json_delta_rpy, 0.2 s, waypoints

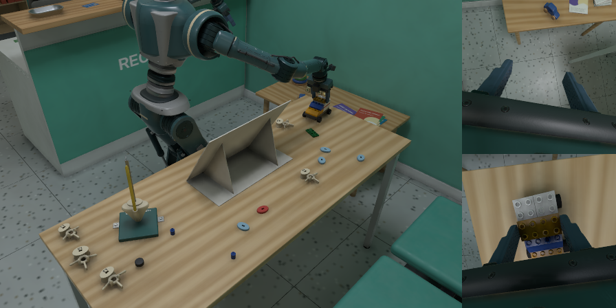R 602 -390 92, 32 4 -95, 13 -99 0, 63. L 616 261 306, 49 -20 -85, -37 -93 1, 78. Base. Camera -883 -1320 1006, 55 58 -59, 72 -69 0

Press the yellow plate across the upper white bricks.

{"right": {"position": {"x": -1.8, "y": -0.8, "z": -23.9}, "rotation": {"roll": 0.0, "pitch": 1.4, "yaw": 0.0}, "grip": 0.48}, "left": {"position": {"x": 1.6, "y": -1.1, "z": -1.0}, "rotation": {"roll": 0.1, "pitch": 0.1, "yaw": 0.0}}, "base": {"forward": 0.2, "left": 0.1, "turn_left": 0.0}}
